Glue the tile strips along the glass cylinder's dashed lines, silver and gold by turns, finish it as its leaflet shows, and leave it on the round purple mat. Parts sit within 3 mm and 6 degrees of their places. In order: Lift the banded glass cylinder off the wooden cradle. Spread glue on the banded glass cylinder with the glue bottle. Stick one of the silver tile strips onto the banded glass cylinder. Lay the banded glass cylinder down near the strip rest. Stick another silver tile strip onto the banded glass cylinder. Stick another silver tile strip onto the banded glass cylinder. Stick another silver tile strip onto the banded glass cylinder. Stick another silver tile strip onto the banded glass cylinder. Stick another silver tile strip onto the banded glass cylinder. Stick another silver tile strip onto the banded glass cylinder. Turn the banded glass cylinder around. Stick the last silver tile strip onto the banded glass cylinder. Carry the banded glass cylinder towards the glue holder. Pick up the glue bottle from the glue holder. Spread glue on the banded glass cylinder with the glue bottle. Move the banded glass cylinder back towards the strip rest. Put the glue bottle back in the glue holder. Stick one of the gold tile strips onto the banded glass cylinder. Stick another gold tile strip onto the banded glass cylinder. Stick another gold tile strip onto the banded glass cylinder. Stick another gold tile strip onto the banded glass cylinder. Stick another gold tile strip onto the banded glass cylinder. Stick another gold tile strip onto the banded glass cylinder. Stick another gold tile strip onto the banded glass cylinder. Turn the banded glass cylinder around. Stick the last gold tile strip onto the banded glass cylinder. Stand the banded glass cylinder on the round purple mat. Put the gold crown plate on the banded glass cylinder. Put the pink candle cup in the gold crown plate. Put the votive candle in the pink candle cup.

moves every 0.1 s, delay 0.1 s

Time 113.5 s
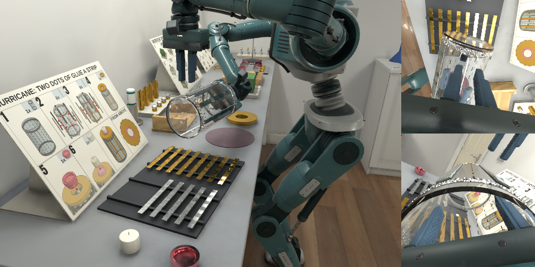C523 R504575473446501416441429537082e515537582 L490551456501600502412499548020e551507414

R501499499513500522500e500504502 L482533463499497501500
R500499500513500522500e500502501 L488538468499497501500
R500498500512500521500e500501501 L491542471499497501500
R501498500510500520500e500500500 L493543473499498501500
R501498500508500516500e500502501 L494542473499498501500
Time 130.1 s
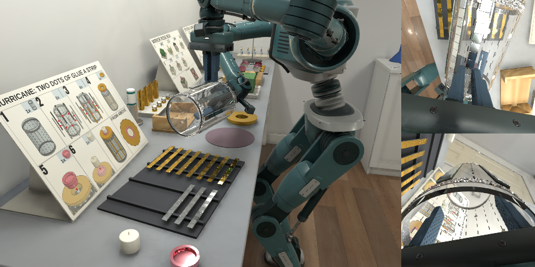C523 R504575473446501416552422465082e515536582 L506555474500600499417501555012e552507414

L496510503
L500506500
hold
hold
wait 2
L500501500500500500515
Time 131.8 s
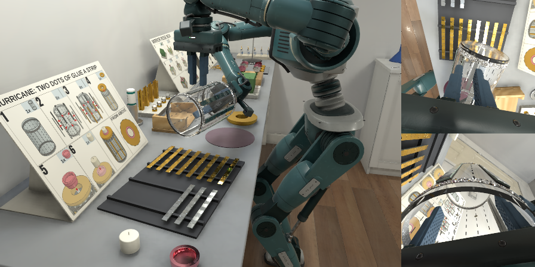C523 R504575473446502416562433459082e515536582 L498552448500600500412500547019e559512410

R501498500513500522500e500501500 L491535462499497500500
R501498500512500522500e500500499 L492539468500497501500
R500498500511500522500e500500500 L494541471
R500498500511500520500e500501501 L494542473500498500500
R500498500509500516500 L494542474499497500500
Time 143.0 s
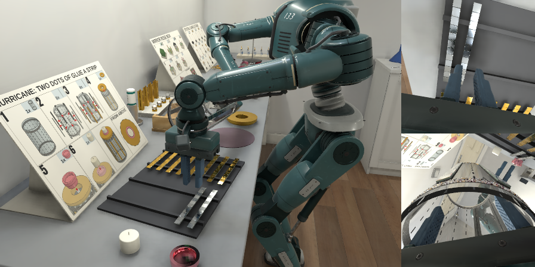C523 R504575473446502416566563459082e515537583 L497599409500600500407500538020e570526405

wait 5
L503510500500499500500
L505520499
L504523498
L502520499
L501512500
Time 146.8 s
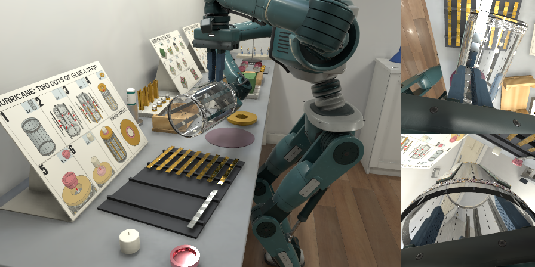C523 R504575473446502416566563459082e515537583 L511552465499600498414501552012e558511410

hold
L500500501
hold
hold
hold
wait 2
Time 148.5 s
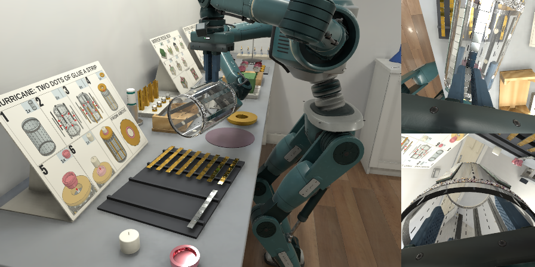C523 R504575473446502416566563459082e515537583 L507555473501600499414501552012e551509414

L496511503
hold
L501502500
hold
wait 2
L501500500500500500515
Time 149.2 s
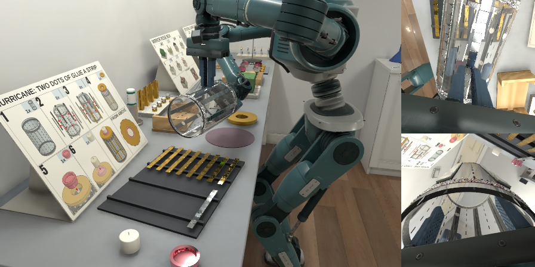C523 R504575473446502416566563459082e515537583 L505559474500600499414501552012e549509415

L501500500500500500504
hold
L500494499
L499483498500500500503
L496478486500499500500
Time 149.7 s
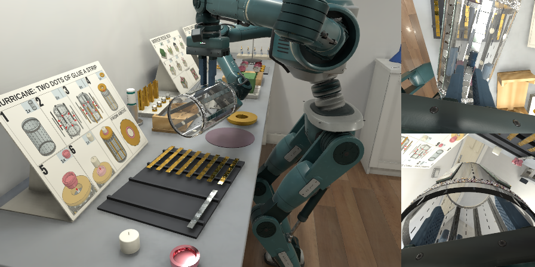C523 R504575473446502416566563459082e515537583 L505557474500600499414501552016e549509415

L492481468500498500500
R500498500501500504500 L489489455500497500500e522509486
R500498500504500510500e500498498 L487497448500497501500e523510487
R501498500508500516500e500501500 L489506448500497500500
R501499500511500520500e500499499 L493515451500497500500
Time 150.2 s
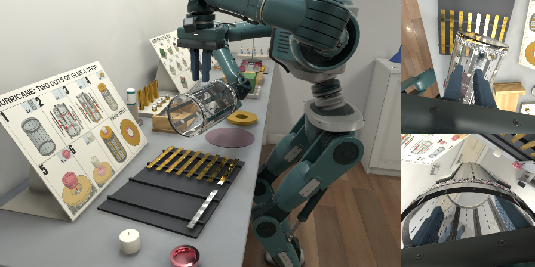C523 R504574473446501416560571463082e515536582 L500551454500600500412500548019e557512411

R500498500513500522500e500499499 L497523456499497500500
R500498500513500522500e500498499 L500529461
R500498500512500521500e500500500 L502533467500498500500
R500498500511500521500e500500500 L504535470500498501500
R500498500510500518500e500502501 L505537472500497501500
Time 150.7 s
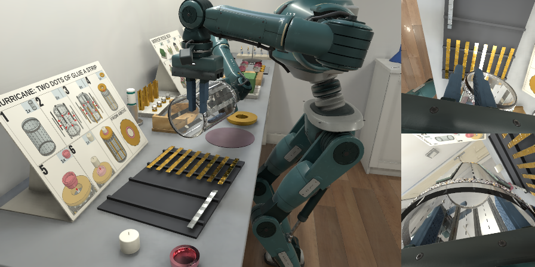C523 R504575473446502416527595484082e515535582 L500565432500600500410500544019e568520406

R500498500508500515500 L505537473
R500498501504500510500 L505537473500498500500
L505536472500498500500
R501498500 L505536472500498500500
L504536473500498500500
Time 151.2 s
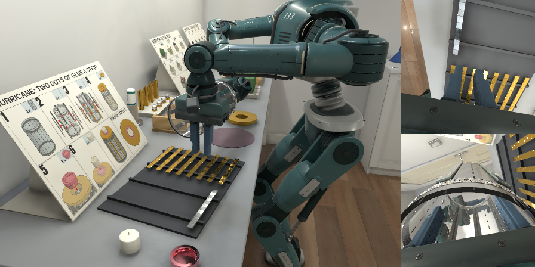C523 R504575473446501416509599496082e515534581 L502585417500600500408500540019e576526404

L504532476500498500500
R500498500 L504526480
L503516487499499501500
L501506495
hold
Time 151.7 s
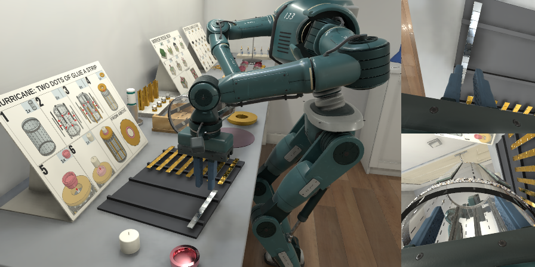C523 R504575473446501416510599495082e515534581 L504599406500600500407500538019e577528404

hold
hold
hold
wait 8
L502510499501499500500
L504520498
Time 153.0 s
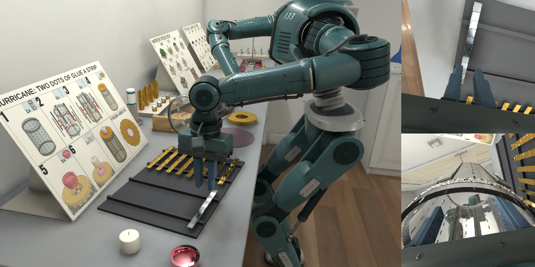C523 R504575473446501416510599495082e515534581 L504599406500600500407500537019e578528404

L504523498500499499500
L502520499
L501512500
hold
hold
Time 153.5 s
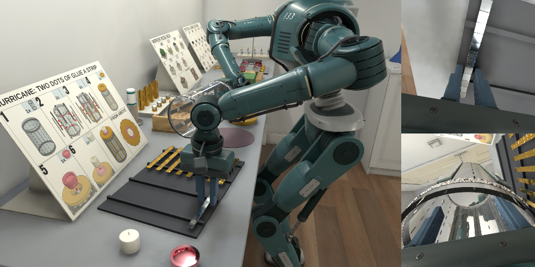C523 R504575473446501416510599495082e515534581 L506609406501600500407501536019e576528404

L500499500500500500488
hold
hold
hold
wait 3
L501487502
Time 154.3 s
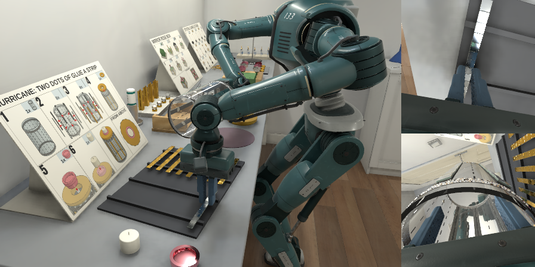C523 R504575473446501416510599495082e515534581 L506609406501600500407501536012e575528404

L501474505
L503463515500501500500
L504457527500502500500
L505455536500503500500
L506455542500504500500
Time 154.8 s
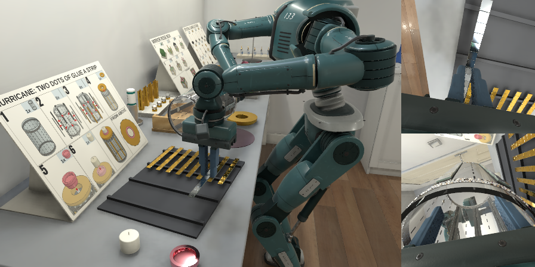C523 R504575473446501416510599495082e515534581 L507592414500600500408500538012e580528404

L507456544500503499500
L507456544500503499500
L506456544500504499500
L506457545500504500500
L507459546500503500500
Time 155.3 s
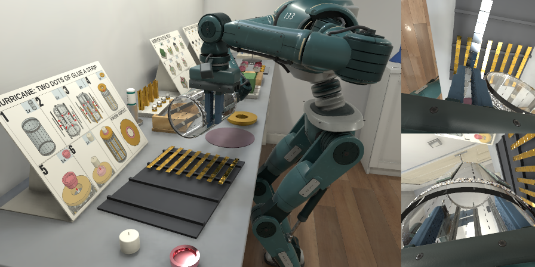C523 R504575473446501416510599495082e515534581 L509568437500600499410500544012e576526404

L507463547500503499500e473477508
Re500504502 L507471550500504499500e470475510
L508479550500504499500e471477511
L507490543500503499500e474483511
L505496533501502500500e481486510
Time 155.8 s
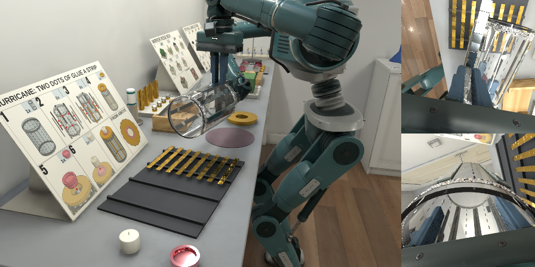C523 R504575473446501416510599495082e515535581 L513552463500600499413501550012e562515408

L503499519501502500500
hold
hold
hold
hold
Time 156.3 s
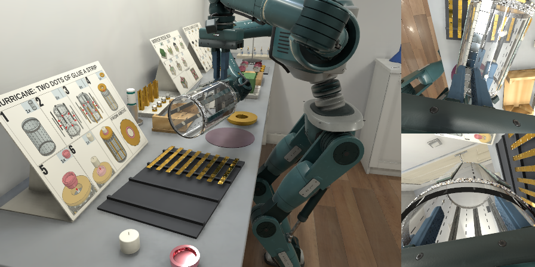C523 R504575473446501416510599495082e515535581 L513552469500600499414501552012e557511411

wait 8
L493503505
L485507510
L480510512
L481511511501499500500
L488512508
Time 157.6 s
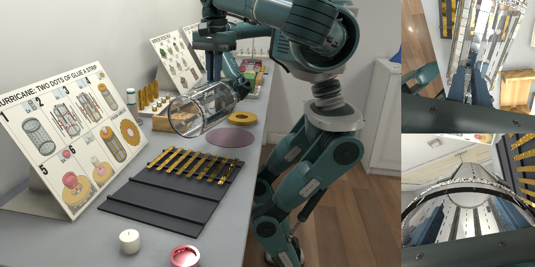C523 R504575473446501416510599495082e515535581 L508555472501600499414501552012e551510413

L496511503
L500506500
L501502500
hold
hold
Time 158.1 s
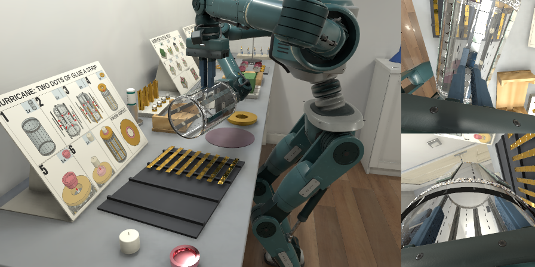C523 R504575473446502416510599496082e515535581 L505559474501600500414500551012e549511415

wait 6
L501501500500500500514
L501501500500500500504
hold
L499494500
L498484499499500500535
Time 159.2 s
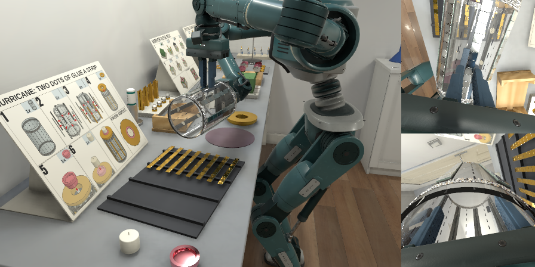C523 R504575473446501416510599495082e515535581 L505559474501600500414501551016e549511415

L488480493
L474484485500501500500
L464493479
L460501476e491498506
L458505474500501501500e490498507
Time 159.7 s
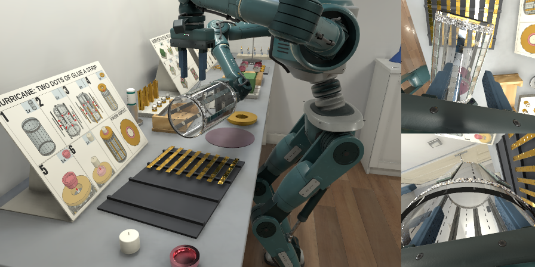C523 R504575473446501416510599495082e515535581 L493552467501600500414501552051e547509416

L458505474
L458506474
L457506475499501501500
R503493505499497501500 L458506475
R507487511499491502500 L459506475
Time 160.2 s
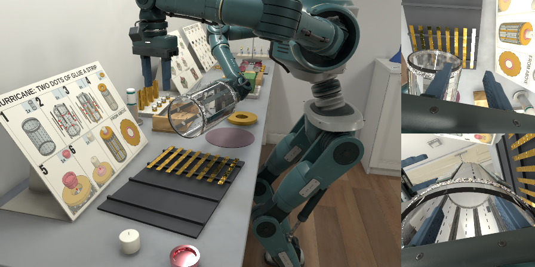C523 R504574473447501415510599495082e515535581 L470555453501600500415501553051e539509422

R512479520499485503500 L464505479500501501500
R516472527499480504500 L472504484
R518467531499477504500 L483502490
R520465533499475504500 L492500496
R520466533499476504500e510483553
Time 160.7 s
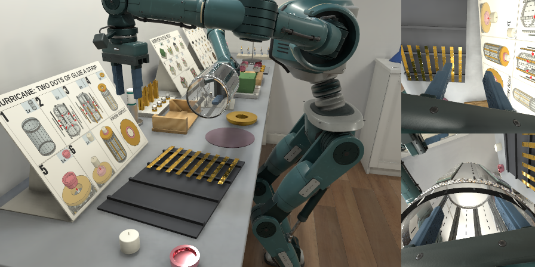C523 R512562486479500402506600499082e513523600 L456557443501600501416500554051e529511430

R518469533500478504500e512470536 Le501497500
R515473529500481504500e512462522
R513477523499485503500e511466513
R509485516499489501500e508480507
R503491507e504491505
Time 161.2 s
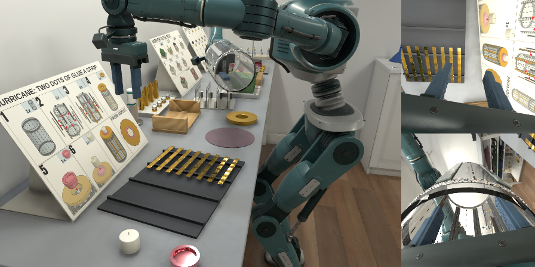C523 R521548502516502401500600501082e519507618 L456557443500600500416500554051e529510431

hold
hold
R500498500
hold
hold
B500499495
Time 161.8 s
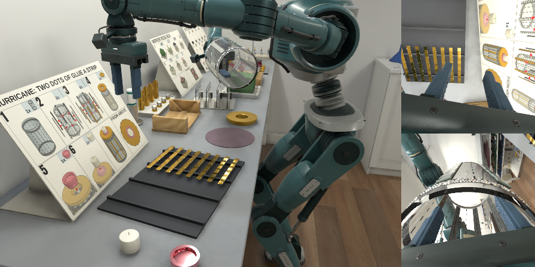C523 R521547503518502402500600502082e520504618 L456557443500600500416500554051e529510431

B499498484
B498496469
B497494455
B496492444
B496491435
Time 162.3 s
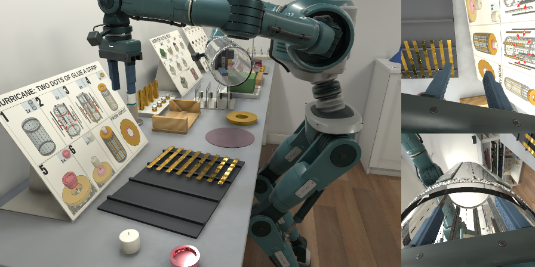C523 R519547511510502401500600502082e528504626 L449557457500600501421500561051e521510438

B495491429
B495491427
B495491428
B496491432
B496492439
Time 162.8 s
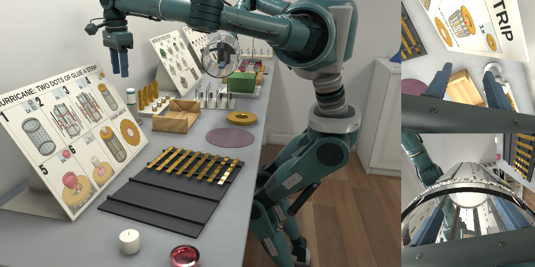C523 R518547537484501401500600501082e556504647 L437557504500600500439500579051e501510467

B496494449
B497495462
B499497476
L500500499 B500499489
hold
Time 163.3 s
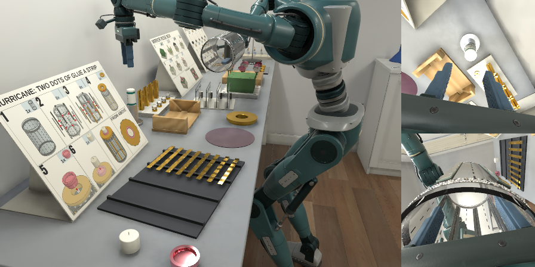C523 R521547555467501406500600501082e577504656 L435557535500600500453500588051e492510488

hold
hold
hold
R500500500500500500500
hold
